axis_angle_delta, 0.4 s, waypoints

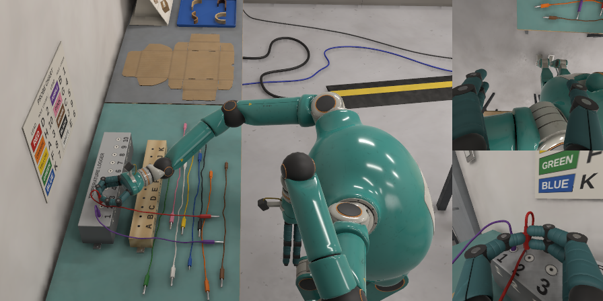R 791 -2 136, 80 60 1, 60 -80 1, 3, tips 0 -12 130, 12 7 131, -12 9 131. L 224 291 350, 0 -1 -100, 0 -100 1, 126, tips 0 75 145, 12 -74 147, -12 -74 147. Base. Camera 349 1159 1449, 3 -73 -69, -100 -4 0

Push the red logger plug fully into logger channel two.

right position: 0.3 -0.1 -0.6; rotation: -0.50 -0.87 0.01 1.1; gripper: 0.0; thumb: 0.0 1.9 -1.5; index: 0.0 -1.6 -1.1; middle: 0.0 -1.7 -1.2
left position: 0.0 0.0 0.0
base: 0.0 0.0 0.0
